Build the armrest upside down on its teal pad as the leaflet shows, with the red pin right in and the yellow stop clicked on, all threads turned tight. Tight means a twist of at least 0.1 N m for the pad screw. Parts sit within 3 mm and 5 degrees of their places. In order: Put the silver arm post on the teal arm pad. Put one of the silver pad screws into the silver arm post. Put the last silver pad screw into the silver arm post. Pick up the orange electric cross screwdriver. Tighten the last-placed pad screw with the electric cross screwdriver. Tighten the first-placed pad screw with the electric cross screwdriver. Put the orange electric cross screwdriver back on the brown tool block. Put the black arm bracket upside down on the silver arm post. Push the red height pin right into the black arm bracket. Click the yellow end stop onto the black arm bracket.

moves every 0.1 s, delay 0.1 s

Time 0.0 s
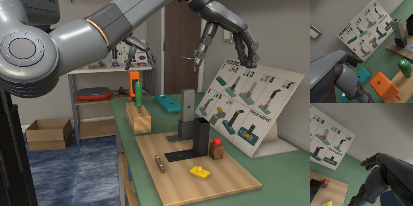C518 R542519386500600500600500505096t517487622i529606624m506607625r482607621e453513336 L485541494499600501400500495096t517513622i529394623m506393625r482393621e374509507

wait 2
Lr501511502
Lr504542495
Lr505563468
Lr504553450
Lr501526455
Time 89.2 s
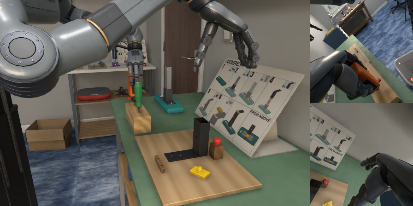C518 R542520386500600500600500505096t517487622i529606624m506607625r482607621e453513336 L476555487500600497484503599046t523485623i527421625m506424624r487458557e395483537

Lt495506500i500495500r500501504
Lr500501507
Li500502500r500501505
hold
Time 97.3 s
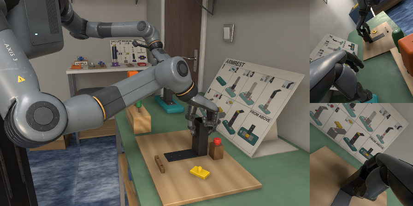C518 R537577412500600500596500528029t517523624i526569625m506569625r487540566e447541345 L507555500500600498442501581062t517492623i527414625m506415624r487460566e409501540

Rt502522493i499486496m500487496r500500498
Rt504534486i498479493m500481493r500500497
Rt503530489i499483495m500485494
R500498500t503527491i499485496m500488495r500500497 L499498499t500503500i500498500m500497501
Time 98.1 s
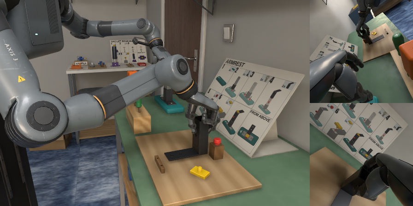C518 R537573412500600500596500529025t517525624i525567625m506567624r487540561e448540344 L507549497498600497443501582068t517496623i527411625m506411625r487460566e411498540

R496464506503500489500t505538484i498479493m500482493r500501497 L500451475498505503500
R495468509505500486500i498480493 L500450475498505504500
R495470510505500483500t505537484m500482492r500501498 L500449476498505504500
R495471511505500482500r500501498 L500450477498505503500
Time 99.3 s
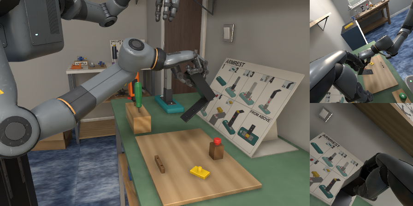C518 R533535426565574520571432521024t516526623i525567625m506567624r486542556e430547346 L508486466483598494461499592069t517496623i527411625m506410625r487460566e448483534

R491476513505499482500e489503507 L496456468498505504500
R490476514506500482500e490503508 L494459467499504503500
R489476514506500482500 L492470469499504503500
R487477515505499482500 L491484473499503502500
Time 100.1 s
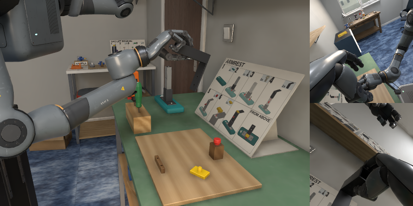C518 R523515438592527530526404508024t516526623i525567625m506567624r486542556e431547346 L504468446475597492469500595069t517496623i527411625m506410625r487460566e462476524

R479483512506500482500
R476484509506499481500
R475486507505500482500
R475486505505500482500
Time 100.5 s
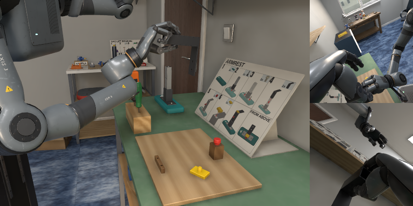C518 R514508443595500531500400499024t516526623i525567625m506567624r486542556e437545345 L504468446476597492469500595069t517496623i527411625m506410625r487460566e462476524

R475485504506500481500
R475485502506500481500
R475485500506500482500
R476484498505500482500
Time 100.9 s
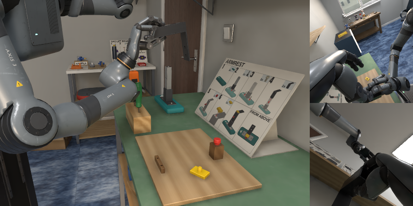C518 R503501444591473530475404491024t516526623i525567625m506567624r486542556e442543346 L504468446476597492469500595069t517496623i527411625m506410625r487460566e462476524

R477482496505500482500
R480482496505500482500
R485486497505500486500t506537484r500501500
R490489497504500490500
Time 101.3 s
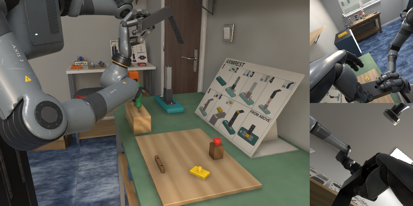C518 R493494443581449528452414484024t516526623i525567625m506567624r486542556e447541346 L504468446476597492469500595069t517496623i527411625m506410625r487460566e462476524

R495493498
hold
R499499499500501499500
hold
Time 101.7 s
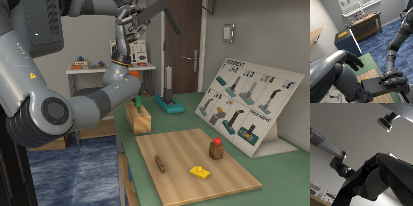C518 R491492442578444527447417482024t517526623i525567625m506567624r486543556e448540347 L504468446476597492469500595069t517496623i527411625m506410625r487460566e462476524

L500501500t500497500i500502500m500503500
R500498500501500499500 L499506501500500502500t500495500i500501500m500502499
L498513502500500504500t501486500i500506500m500506499r500500498
L498519503500500504500t500498500i500501500m500501500r500500501
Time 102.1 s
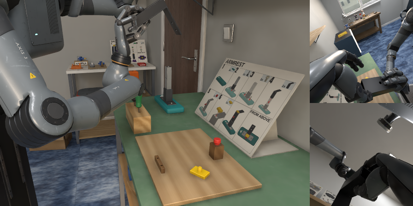C518 R491492442578443526446418482024t517526623i525567625m506567624r486543556e448540347 L504470446474596492469499595064t517493623i527412625m506413624r487460566e461478524

R500499500 L497524503500500504500i500501500m500501500r500500501
L494526501500500503500e489509509
R500499500500500499500e497501500 L492525499t500503500e489508508
Re497500500 L492520498
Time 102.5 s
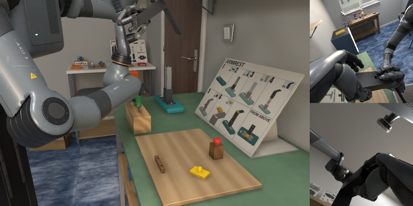C518 R491492442578443526446418482024t517526623i525567625m506567624r486543556e448541347 L502480447469595492469498595061t517491624i527414625m506414624r487460567e457482527

L494515498
L497509499
hold
hold
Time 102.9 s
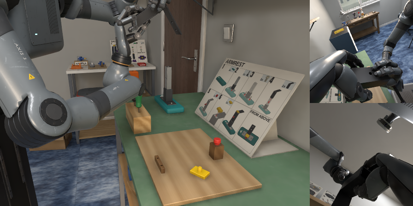C518 R491492442578443526446418482024t517526623i525567625m506567624r486543556e448541347 L500486447469595492469498595062t517492624i527414625m506414624r487460567e455484528

hold
Lt500497500i500502500m500503500
Lt500495500i500505500m500505500
hold
Lt500495500i500505500m500505500
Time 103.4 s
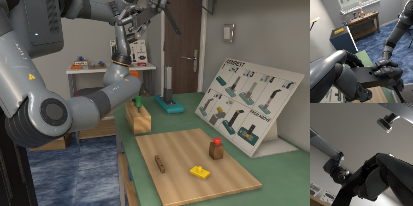C518 R491492442578443526446418482024t517526623i525567625m506567624r486543556e448541347 L500486447469595492469498595056t517489624i527417625m506418624r487460567e455484528

Lt500496500i500505500m500505500
Lt500496500i500505500m500500501
Lt500496500i500500499m500499500
Lt500496500i500499500m500498500
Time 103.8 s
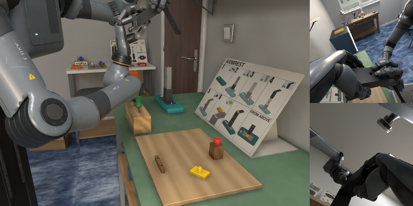C518 R491492442578443526446418482024t517526623i525567625m506567624r486543556e448541347 L500486446469595492469498595048t517485624i526421625m506420625r487460567e455484528

Lt500496500
Lt500496500
Lt500496500
Lt500501500
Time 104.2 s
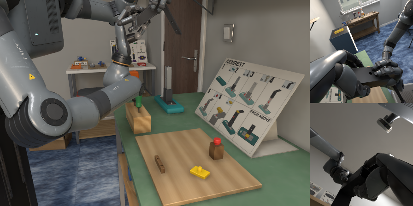C518 R491492442578443526446418482024t517526623i525567625m506567624r486543556e448541347 L500486447469595492469498595046t517480624i527419625m506418625r487460567e455484528

Lt501487497i499508499m500508498r500500498
Lt502472492i499516498m500515497r500500497
Lt504462486i498521496m500520495
L499499500r500500497
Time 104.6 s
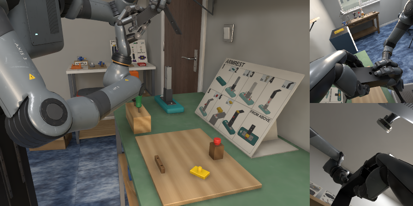C518 R491492442578443526446418482024t517526623i525567625m506567624r486543556e448541347 L500486446469595492469498595041t516478623i526421625m506421624r487460564e455484528

Lt505462486i498521496m500520494r500500497
Lr500500497
Lr500500497
R499500499500500500500t505528490i499484495m500486494
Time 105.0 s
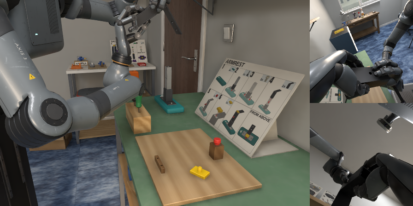C518 R491492442578443526446418482024t517526623i525567625m506567624r486543556e448541347 L500486447469595492469498595041t516478623i526421625m506421624r487460561e455484528

Rt501510498i500495499m500495499 Lr500500497
R499499500t500499500i500501500m500501500
Rt500499500
Rt500499500i500502500m500502500 Lr500499499
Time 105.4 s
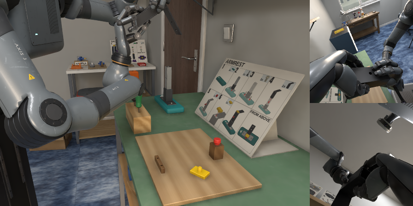C518 R491492442578443526446418482029t517523624i525568625m506568625r486543556e448541347 L500486447469595492469498595041t516478623i526421625m506421624r487460558e455484528

Rt500499500i500502500m500502500
Rt500495500i501506500m500506500r500499502
Rt500490500i501510500m500511500r500499505 Lr500499499
Rt500490500i501509500m500509500r500499505
Rt500494500r500499505
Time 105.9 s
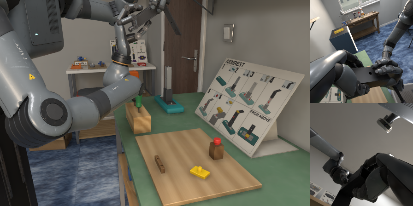C518 R491492442578443526446418482043t517516624i526576625m506577625r487542560e448541347 L500486447469595492469498595041t516478623i526421625m506421624r487458557e455484528

Rt500499500r500499505
Rr500499504
Rr500499503
hold
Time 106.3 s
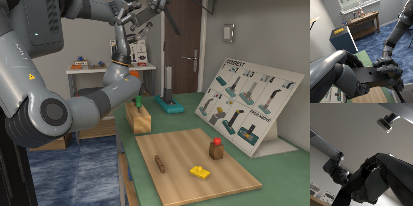C518 R491492442578443526446418482049t517513624i526579625m506580625r487540566e448541347 L500486447469595492469498595041t516478623i526421625m506421624r487458557e455484528

hold
Rr500500501
R499500499
R495503498
R490507497
R480514494
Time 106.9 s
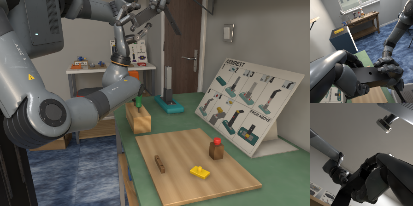C518 R489493441578443526446418482049t517513624i526579625m506580625r487540567e447541346 L500486447469595492469498595041t516478623i526421625m506421624r487458557e455484528

R472520491 L500498501
R473519491 L501499510501500497500
R479514493 L503499522502500493500
R488508497 L505499538503500489500
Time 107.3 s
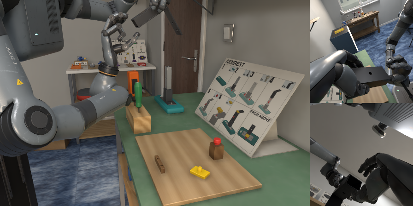C518 R479501437578443526446418482049t517513624i526579625m506580625r487540567e441543342 L501486451473596493469498595041t516478623i526421625m506421624r487458557e452484530

L507500550503500486500
L508502556504501484500
L508505556504501484500
L508507554504501484500
